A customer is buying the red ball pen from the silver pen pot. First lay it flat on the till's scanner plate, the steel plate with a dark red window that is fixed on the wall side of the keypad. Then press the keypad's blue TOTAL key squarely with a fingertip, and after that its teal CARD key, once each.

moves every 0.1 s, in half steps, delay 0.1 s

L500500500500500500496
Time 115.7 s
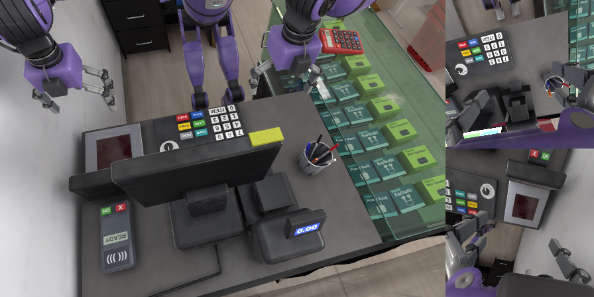C565 R411631340500600500403500476128e372598409 L537623353500600500597500524128e597576410

L506502500499494501500
L513504499498486504490
L523508498498480507500
L530512497497472508483
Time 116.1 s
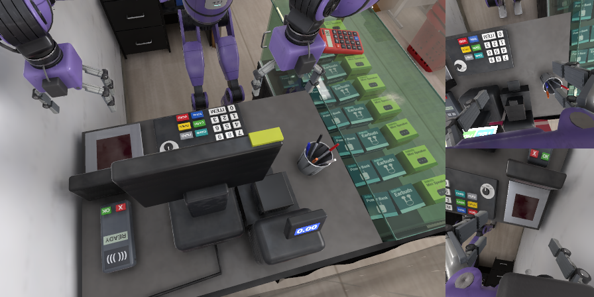C565 R411631340500600500403500476128e372598410 L540624352497600499594503533124e600577413

L533514497497468511500
L536512497497466511493
L536512497495466510500
L534512496495466510492
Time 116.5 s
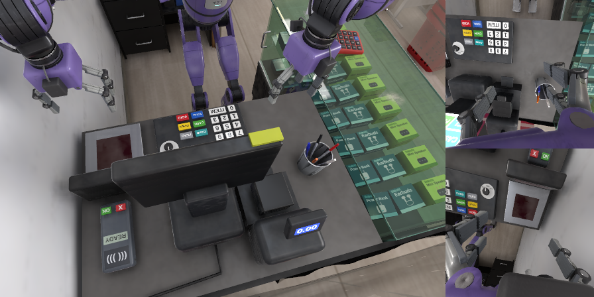C565 R411631340500600500403500476128e372598410 L547627352490599494582512556104e607580419

L536512497497466511500
L536514497497466511493e528504534
L534512496495466510500
L534512496495466510493
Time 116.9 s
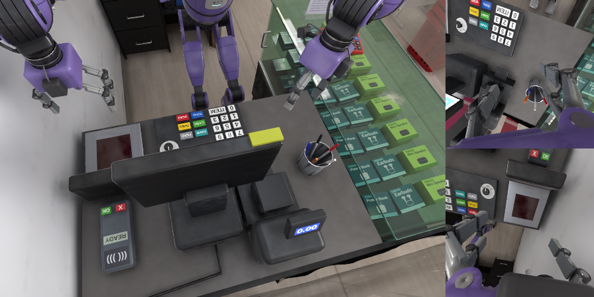C565 R411631340500600500403500476128e372598410 L555630351484598488563520575090e614581426

L536512497497466511500
L536512497497466511493
L536512497495466510500
L536514497495466510493
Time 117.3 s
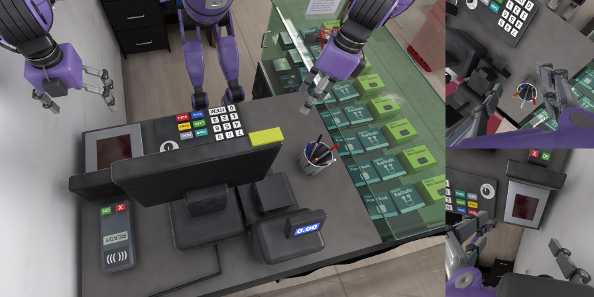C565 R411631340500600500403500476128e372598410 L563633350481596480539526588077e620584434

L536512497497466511500
L536512495497466511493
L536512495495466510500
L536512497495466510493
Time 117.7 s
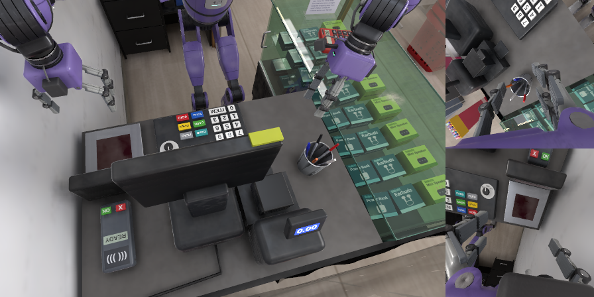C565 R411631340500600500403500476128e372598410 L571636349479594471511531594063e624586441

L536512497497468511500
L536514497497468511493e511500530
L536514497495466510500
L536510497495466510493
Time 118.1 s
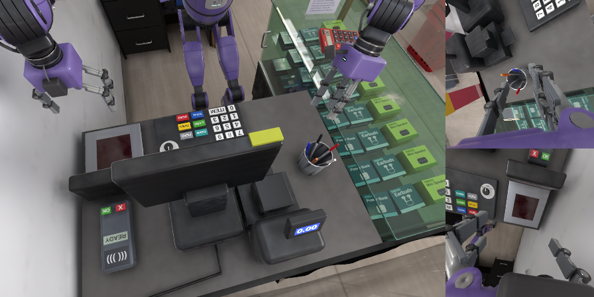C565 R411631340500600500403500476128e372598410 L579639348480591463484534593049e627587448

L536512497497466511500
L536512495497466511493
L537514496495466510500
L536512497495466510493
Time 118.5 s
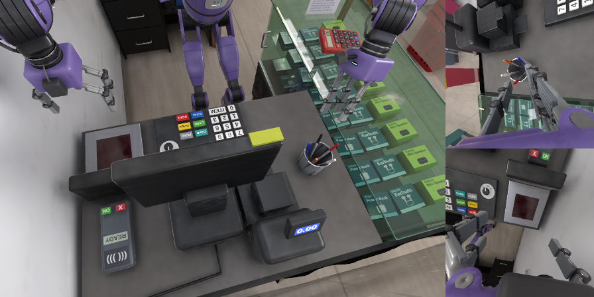C565 R411631340500600500403500476128e372598410 L587642347483588456457534584035e629588453

L536512497495466510500
L536514497497466511497
L527530497497470508500
L513554496497478506500
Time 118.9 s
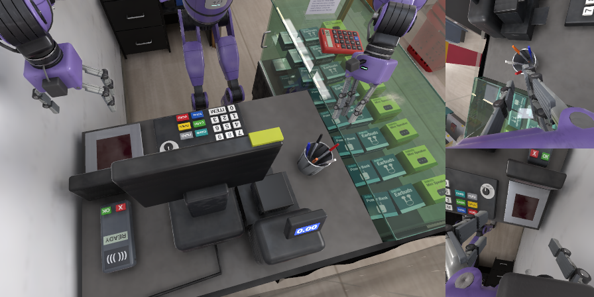C565 R411631340500600500403500476128e372598410 L595646347489586450435532569025e630589457

L500562494498488504500
L493552495e499506490
L493530498
L497510500
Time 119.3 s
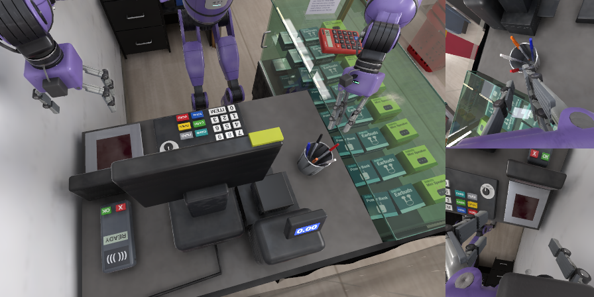C565 R411631340500600500403500476128e372598409 L594657346490585448431531565025e630591455

hold
hold
L500500497
L505506479
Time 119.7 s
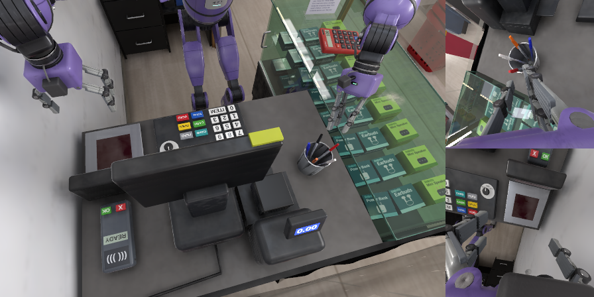C565 R411631340500600500403500476128e372598410 L594657345490585448431531565025e630591455

L508514461
L507522454
L505526458
L501530475497498500500
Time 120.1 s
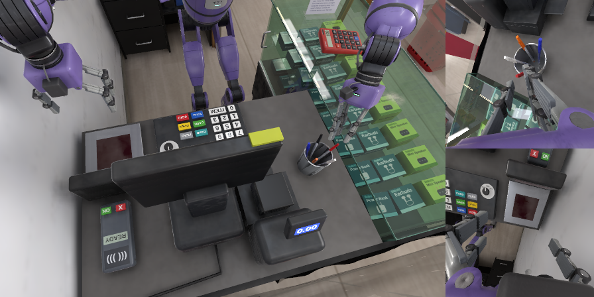C565 R411631340500600500403500476128e372598410 L595661336489585449431531566025e628594447

L496532490
L493532498
L493528498500500500500
L496516498
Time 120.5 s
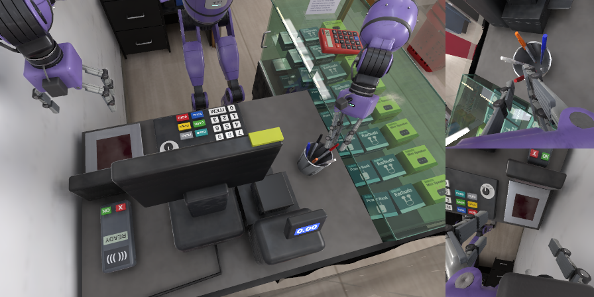C565 R411631340500600500403500476128e372598410 L594668335490585448431531565025e628596444

hold
hold
L499500501500500500482
L500500500
